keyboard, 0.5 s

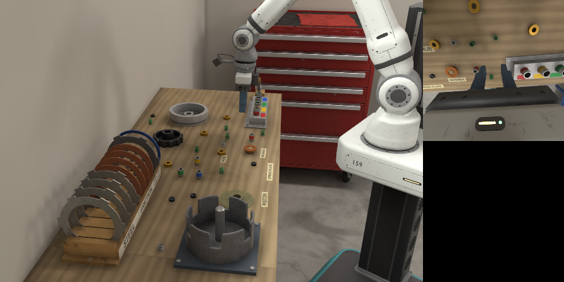R 103 572 1421, -1 100 1, 13 -1 99, 30. Base. Camera 666, 0 44 90, 100 0 0

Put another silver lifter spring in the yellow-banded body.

> a54 f33 s81
